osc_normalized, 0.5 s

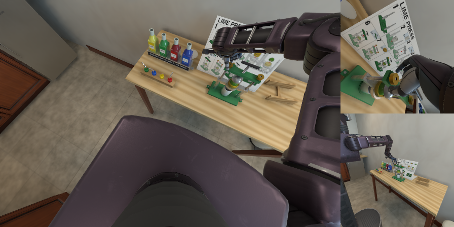R 587 -53 229, -4 -44 -90, 99 -10 1, 24, tips 11 14 104, 14 65 105, 5 37 57, -9 35 50, -18 33 45. Base. Camera 98 23 681, 28 14 -95, 45 -89 0

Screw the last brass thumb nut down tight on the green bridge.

[-0.006, -0.004, -0.002, -0.005, 0.006, 0.539, 0.46, 0.000, 0.006, 0.002, -0.003, -0.007, 0.000, 0.000, -0.001, 0.030, 0.001, 0.000, 0.016, -0.001, 0.002, 0.024, 0.000, 0.000, 0.000]
